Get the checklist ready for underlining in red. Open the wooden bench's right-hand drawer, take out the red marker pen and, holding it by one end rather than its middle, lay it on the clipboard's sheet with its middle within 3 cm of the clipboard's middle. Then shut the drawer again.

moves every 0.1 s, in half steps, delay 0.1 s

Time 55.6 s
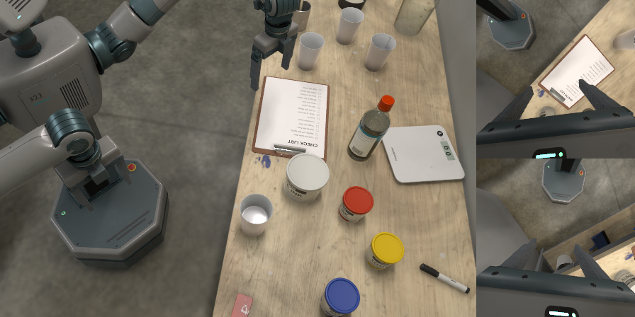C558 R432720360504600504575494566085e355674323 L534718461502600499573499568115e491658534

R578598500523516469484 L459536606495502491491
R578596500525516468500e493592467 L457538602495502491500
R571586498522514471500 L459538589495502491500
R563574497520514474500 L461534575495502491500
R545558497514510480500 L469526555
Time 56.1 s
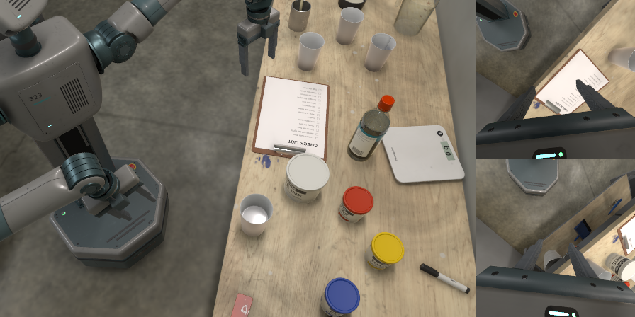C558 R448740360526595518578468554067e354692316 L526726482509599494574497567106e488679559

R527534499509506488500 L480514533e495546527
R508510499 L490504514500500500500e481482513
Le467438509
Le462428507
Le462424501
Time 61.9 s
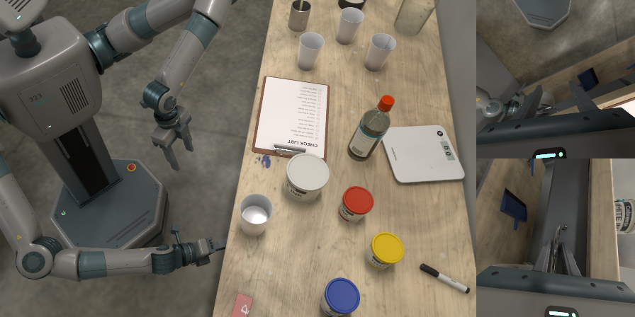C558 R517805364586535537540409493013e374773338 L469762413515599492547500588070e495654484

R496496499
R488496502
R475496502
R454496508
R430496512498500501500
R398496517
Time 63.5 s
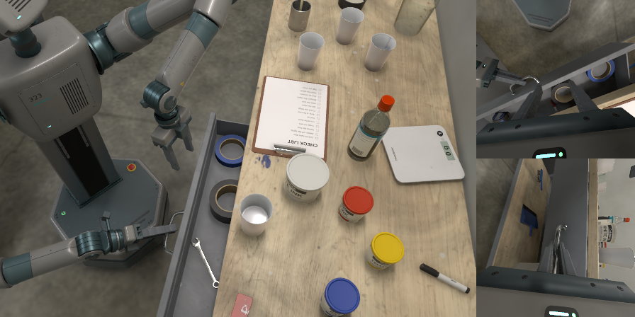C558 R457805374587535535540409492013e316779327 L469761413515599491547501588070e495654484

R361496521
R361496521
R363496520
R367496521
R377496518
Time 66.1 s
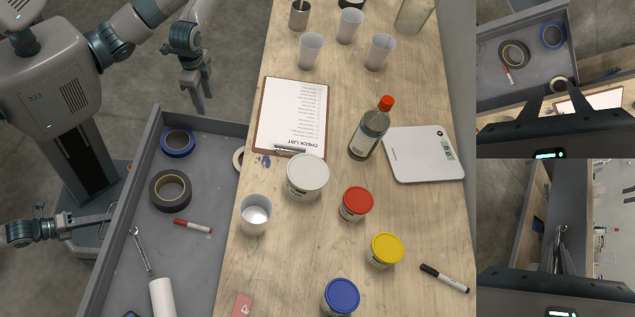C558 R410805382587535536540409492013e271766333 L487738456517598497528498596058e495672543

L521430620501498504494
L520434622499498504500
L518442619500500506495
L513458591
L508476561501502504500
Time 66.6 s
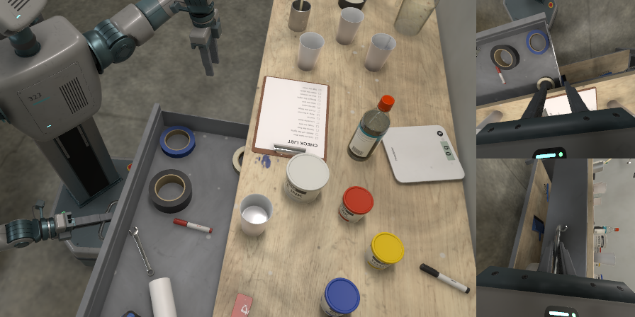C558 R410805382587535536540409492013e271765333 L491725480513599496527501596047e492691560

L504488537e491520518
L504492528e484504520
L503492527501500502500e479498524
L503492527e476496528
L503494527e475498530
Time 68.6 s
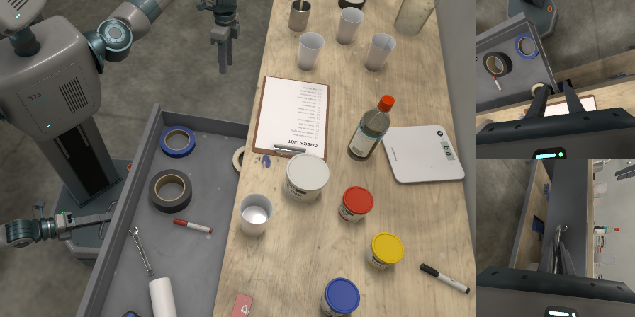C558 R410805382587535536540409492013e272765333 L501748491503599485535513593039e477702579

L500584392494502496500
L499578388494500496500
L498574384494500496500
L496570381
L494566379496500495500
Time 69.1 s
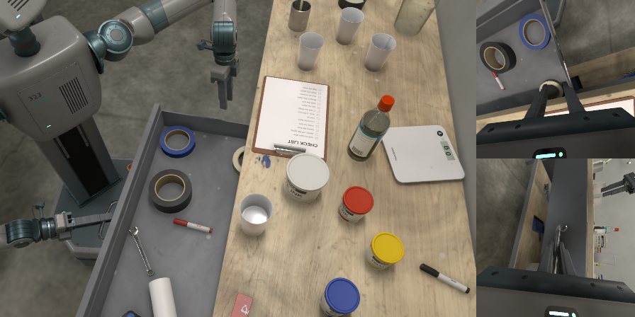C558 R410805382587535536540409492013e272765333 L502765469505598482536515592039e493715565

L491560376498498494500
L491554376497498492500e561594360
L489550372497498492500
L487548373497498492500
L485544372499498492500
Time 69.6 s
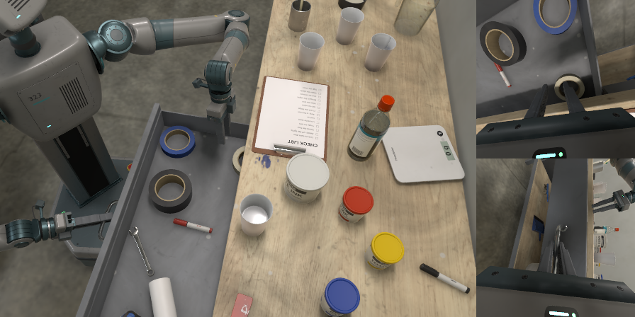C558 R410805382586535536540409492013e271765333 L501779443509598481535515592039e509737536

L483542372499496492500
L480538369500496494500e513544349
L478534370502496493500e510520354
L476530371501494491500e504504354
L472528372503494490500e498496355
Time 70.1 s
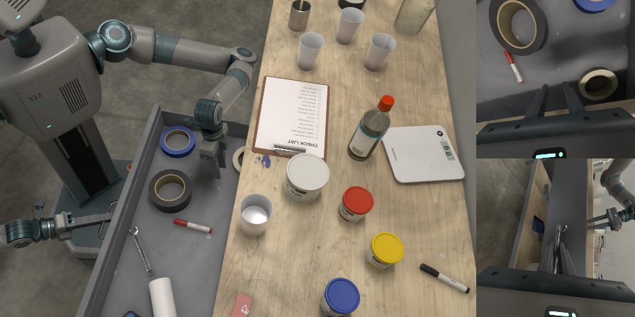C558 R410805382587535536540409492013e271766333 L498789414514597482534513593039e513749503

L467528374503494490500e491486353
L463528377505492490500e484478351
L458528387507492489500e477472355
L456528403509490488500e472468366
L458524430509492490500e471478394
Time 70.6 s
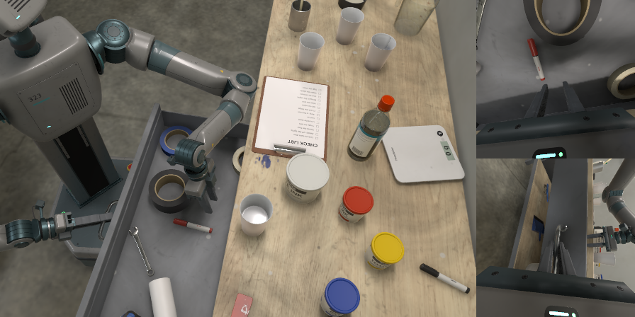C558 R410805382587535536540409492013e271766333 L491795387522597487529506595039e511746471

L467518454508494493500e478480425
L482508479e485490458
Le494494483
hold
hold
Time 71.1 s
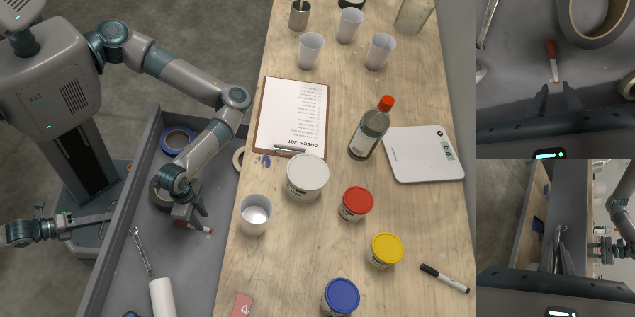C558 R410805382587534536540409492013e271766333 L485799376527596494525499597039e507742455

hold
hold
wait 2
L503508503
L505522502500500500497
L511544502
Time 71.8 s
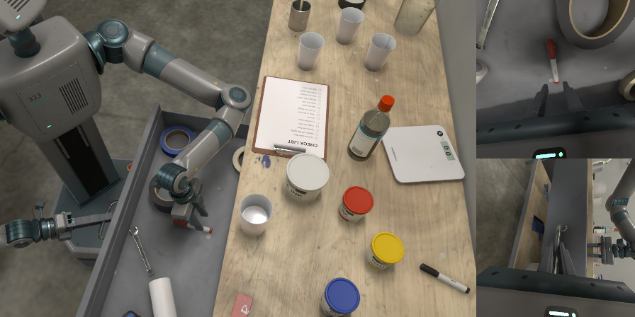C558 R410805382587534536540409492013e271766333 L485800376527596493525500597039e507742455

L515560499
L516568498
L516564498
L511550500e495522504
L508532499497500499497e499510504
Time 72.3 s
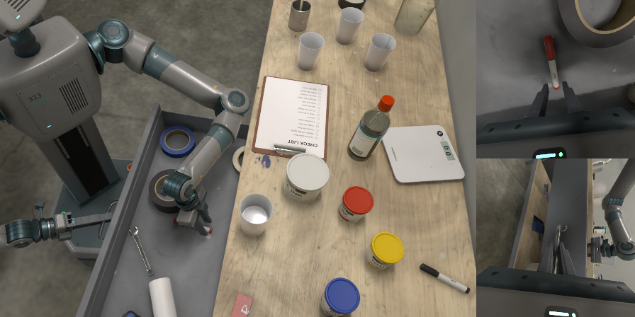C558 R410805382587534536540409492013e271766333 L488812376527596494525499597036e506749457

L503514501e501502502
L501504502e500502500
L498498501500500500500
L498498501
L498498501500500500467
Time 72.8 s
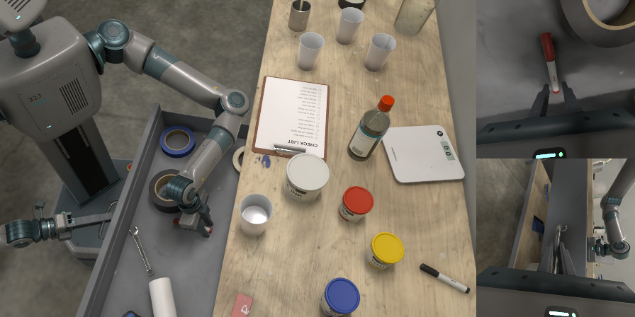C558 R409805382587535536540409492013e271766333 L489816376527596493525500597033e506750458

hold
hold
hold
L499492503
L497478503
L494456502
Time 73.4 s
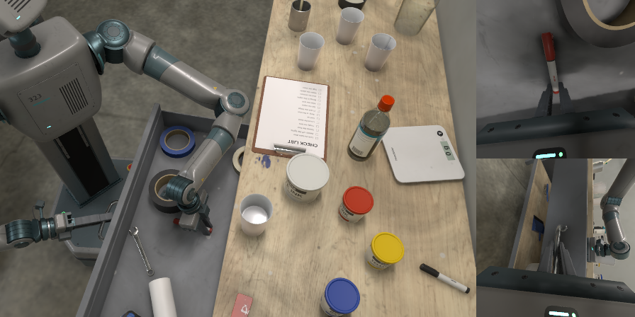C558 R409805382587534536540409492013e271766333 L489816376527596493525500597016e506750458

L491432503
L489424504
L491434503
L492456503
hold
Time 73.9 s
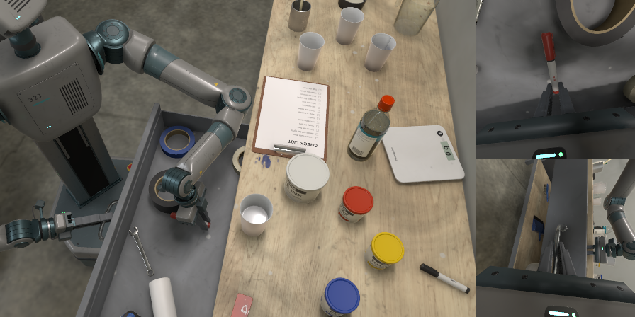C558 R409805382587534536540409492013e271766333 L488804376527596493525500597016e507744457

hold
L499496503
hold
hold
L500486506
L502470512
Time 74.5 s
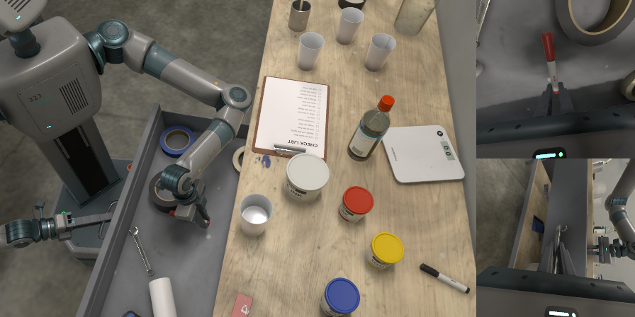C558 R409805382587534536540409492013e271766333 L487801376527596493525500597016e507743456

L507442525e514464516
L513420538499500503500e526426533
L523402553e532410548
L532396567e533396565
L543400576e530412579
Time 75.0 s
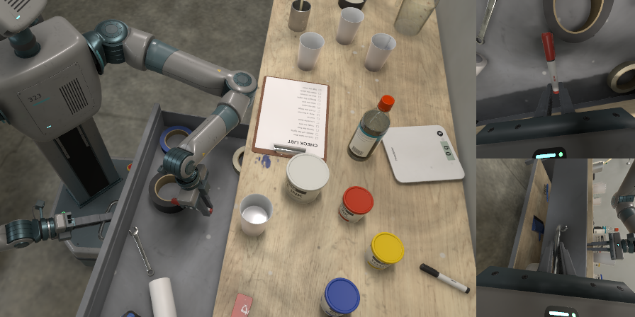C558 R409805382587534536540409492013e271766333 L490787383526596492525501597016e511733462

Re502494495 L554408583500500500500e526426593
L565420588e521448603
L572432591498500501500
L580440595
L584450596499500498500
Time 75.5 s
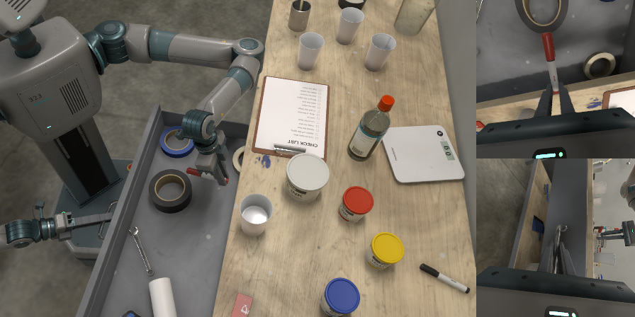C558 R409805382587535536540409492013e271766333 L505768403526596491526503597016e518717488

L589460596
L591468595
L594474594e491490607
L596478593
L598482593
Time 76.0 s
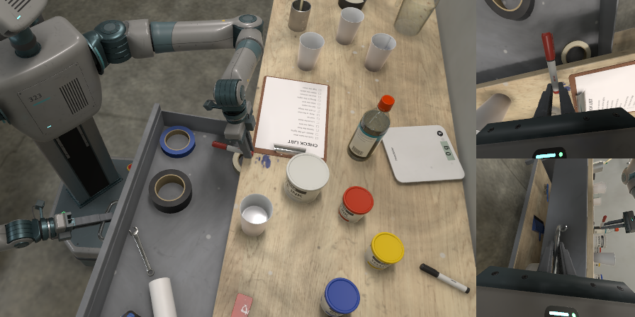C558 R409805382587535536540409492013e271766333 L524761422526596490526503597016e517715508

L598488593501502497500
L600492592
L601492590
L603494589
L603494589502498499500
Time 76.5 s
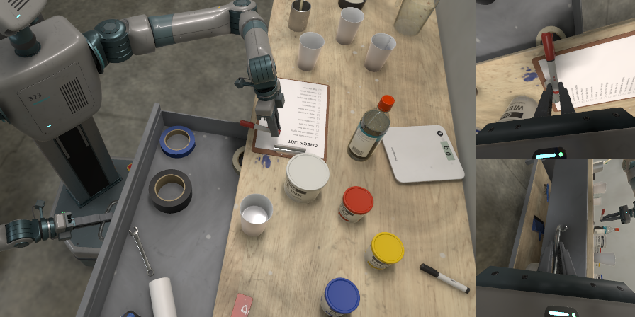C558 R409805382587535536540409492013e271765333 L548759443527596490527502596016e512716530

L602498587
L602498585504498499500
L592508576
L579516563
L554532545502498499500
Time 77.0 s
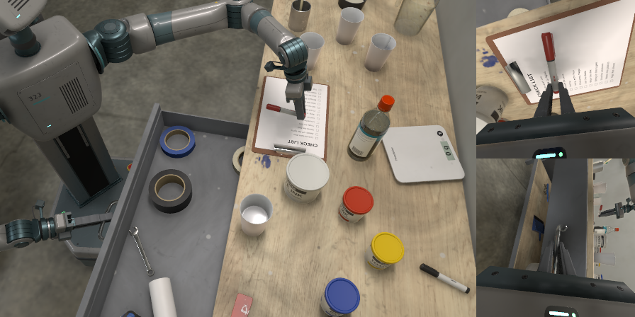C558 R409805382587535536540409492013e271765333 L568760460526596492526501597016e510717536

L533540527
L513540512
L501528504
L496516501
L496504499
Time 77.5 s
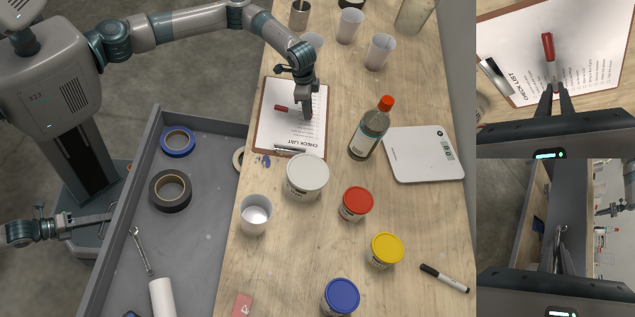C558 R409805382587535536540409492013e271765333 L574769465526596493525500597016e509719538

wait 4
L496496499
L495496498
hold
hold
hold
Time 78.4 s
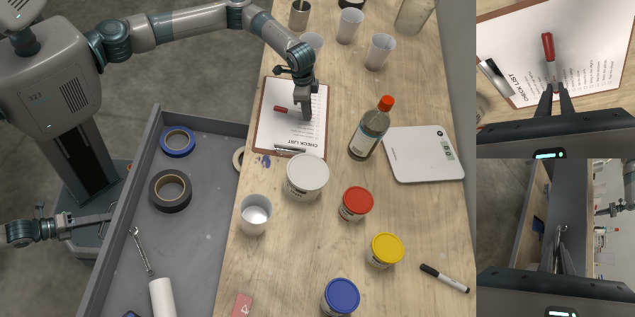C558 R409805382587535536540409492013e271765333 L574769464526596493525500597016e509719538

hold
L498500501
L498504501
L498508501
L496508499
L496508499
L496508501
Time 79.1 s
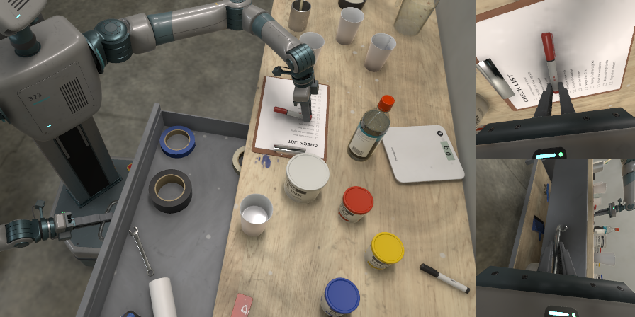C558 R409805382587535536540409492013e271765333 L574770464526596493525500597016e509719538

L498508501
L498508501
L497508499
R498498501500500500500 L498496501
hold
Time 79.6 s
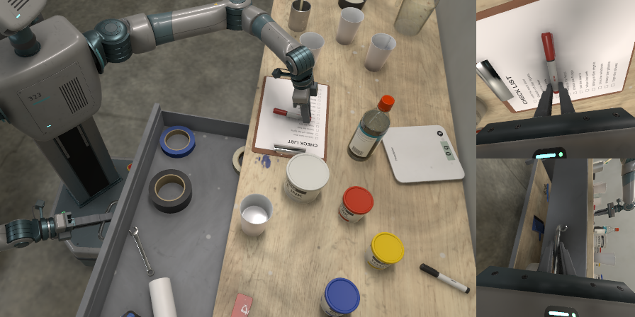C558 R409805382587535536540409492013e271765333 L574772464527596493525500597016e509720539

hold
L496496499
hold
hold
L498498501500500500520
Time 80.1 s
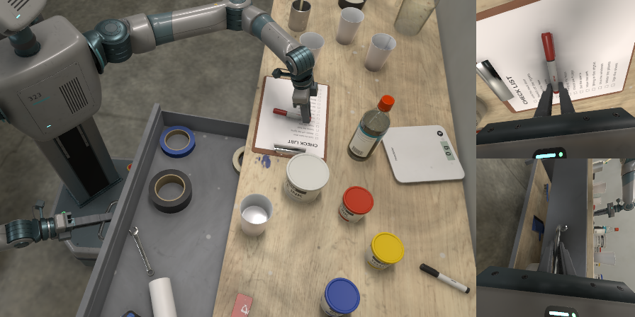C558 R409805382587535536540409491013e271765333 L574772464526596493525500597016e509720539

hold
L498498501499500498500
hold
hold
R506498498 L496492501
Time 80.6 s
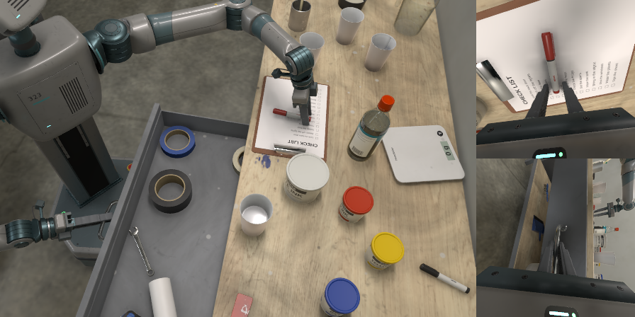C558 R409805382587535536540409491013e271765333 L574772464527596493525500597036e509720539

R516498497 L494484500500500500516
R542498494 L488466502
R568498489 L482448504500500500518
R598498483 L471428508
R618498480 L463412509
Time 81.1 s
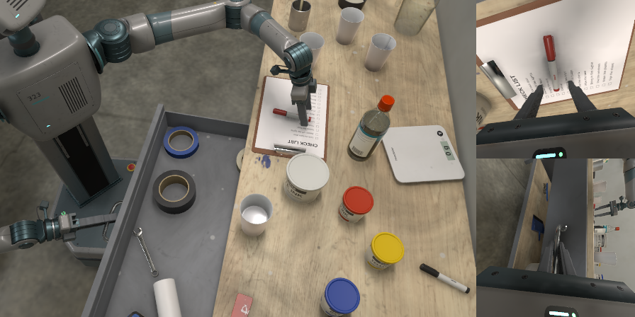C558 R415805381587535536540409491013e276769332 L572767464527596493525500597070e509719539

R628498478 L455406510
R632498477 L453410510
R632498477 L461428509
R632498477 L471448508
R630498478 L482470504
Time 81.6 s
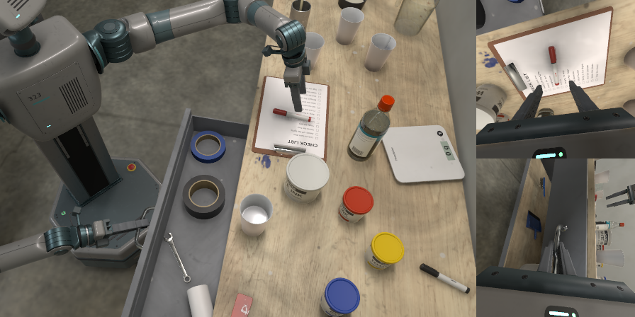C558 R442805376586535537541409491013e302779328 L564749466527596493525500597070e508715541

R630498478499500498500
R630498478 L496494501
R633500479499498498500
R633500479
R631500480
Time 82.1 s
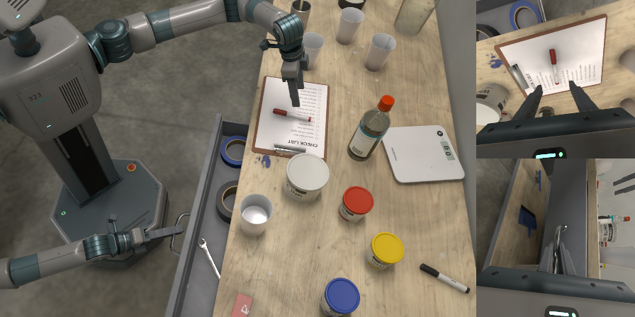C558 R471805371586534537540409491013e330779326 L562746467527596493525500597070e508714541

R628500478
R626500479
R621500481
R610500483500500500500
R590500485
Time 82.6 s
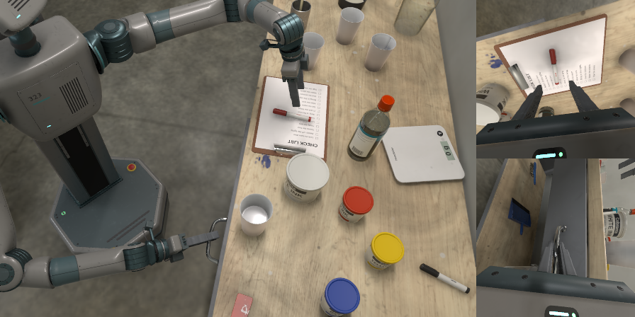C558 R502805366586534539540409491013e362775332 L562746467527596493525500597070e508714541

R571498490499498498500
R550498493499498498500
R537498496
R525498498501498497500
R513498500
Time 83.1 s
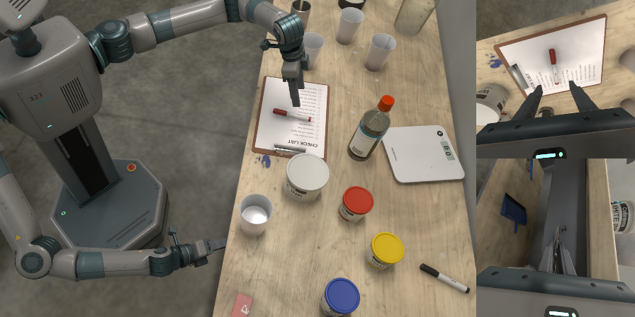C558 R516805364585534540540409491013e373775339 L562746467527596493525500597070e508714541

R511498500499498498500
R513498500499498498500
hold
hold
R510498499 L499500498
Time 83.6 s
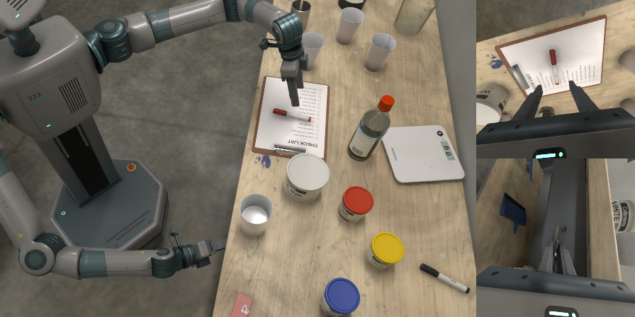C558 R516805364585533540540409491013e374776340 L561745467527596493525500597070e508714541

hold
hold
R504498501
R497498503499500498527 L500498500
hold
R498498505
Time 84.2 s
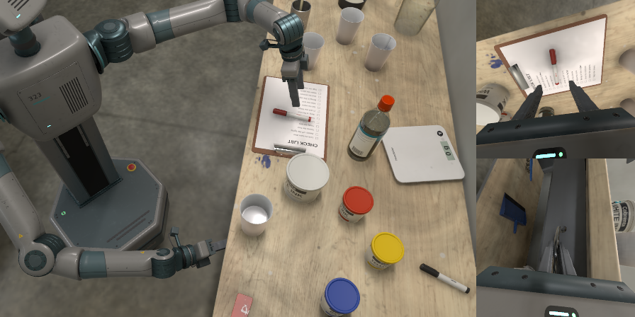C558 R517805364585533540540409491027e374776340 L562746467527596493525500597070e508714541

L494496502
hold
R483494495 L494496500
R478494491500500500511
R461490484
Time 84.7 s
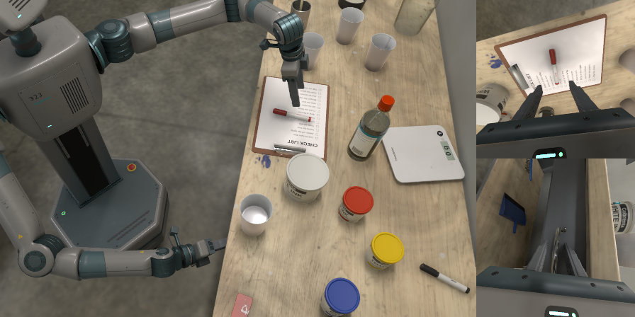C558 R516805364585533540539409491051e373776340 L562746467527596493525500597070e508714541

R447486481500498500519
R427482473
R414478466
R411478463
R419478467 L496496499
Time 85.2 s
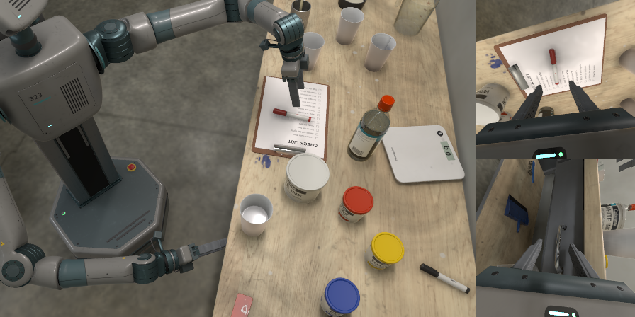C558 R502802359585533541540409491070e361775333 L562746467527596493525500597070e508714541

R436484476
R457488485
R476494493
R489496498 L498498501
hold
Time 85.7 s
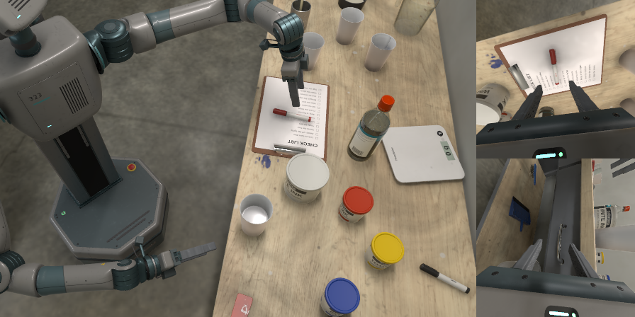C558 R492800354585533541540409492070e349774327 L562746467527596493525500597070e508714541

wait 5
R497498499
hold
hold
hold
hold
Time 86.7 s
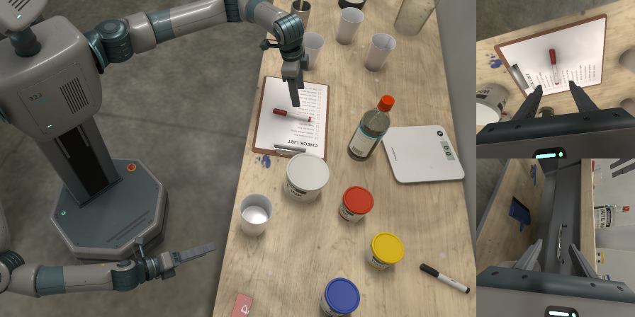C558 R491800354585533541540409491070e349775327 L562746467527596493525500597070e508714541

hold
hold
hold
hold
hold
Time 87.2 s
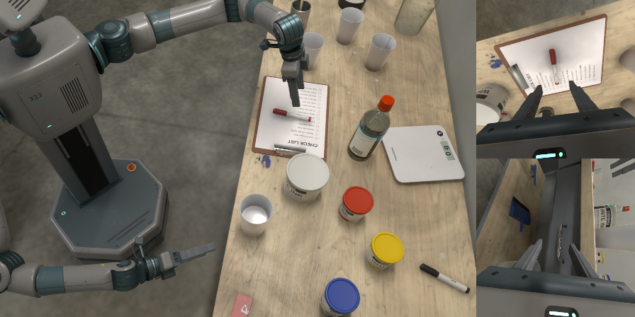C558 R491800354585533541540409491070e349775327 L562746467527596493525500597070e508714541

done
